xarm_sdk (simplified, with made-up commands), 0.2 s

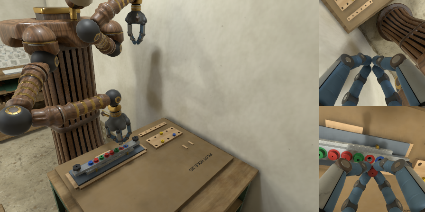R 474 -109 143, 1 12 -99, 70 71 9, 14, tips 0 -16 177, 17 1 178, 1 18 178, -16 0 177. L 289 252 622, 0 0 -100, 0 -100 0, 10, tips 0 14 179, 14 0 178, 0 -15 179, -14 0 178. Base. Camera 1169 -782 867, -49 74 -46, 82 57 4
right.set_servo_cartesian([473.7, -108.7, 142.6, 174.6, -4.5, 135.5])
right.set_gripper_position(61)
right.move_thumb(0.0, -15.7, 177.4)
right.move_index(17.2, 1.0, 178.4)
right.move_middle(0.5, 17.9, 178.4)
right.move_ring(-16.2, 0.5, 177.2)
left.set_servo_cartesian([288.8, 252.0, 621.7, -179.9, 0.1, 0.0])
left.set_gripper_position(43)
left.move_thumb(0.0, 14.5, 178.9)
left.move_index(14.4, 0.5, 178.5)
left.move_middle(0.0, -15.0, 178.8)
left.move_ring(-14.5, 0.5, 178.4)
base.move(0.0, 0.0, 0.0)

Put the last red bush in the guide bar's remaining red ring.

right.set_servo_cartesian([474.1, -108.7, 141.8, 174.7, -4.6, 126.0])
right.set_gripper_position(2)
right.move_thumb(-1.0, 4.3, 165.4)
right.move_index(-13.8, 2.1, 158.4)
right.move_middle(-0.5, -11.1, 159.4)
right.move_ring(14.8, -0.5, 155.2)
left.set_servo_cartesian([288.7, 252.0, 621.7, -179.9, 0.1, 0.0])
left.move_index(14.7, 0.4, 178.6)
left.move_middle(0.0, -15.1, 178.8)
left.move_ring(-14.8, 0.4, 178.6)
base.move(-0.2, -0.1, 0.0)
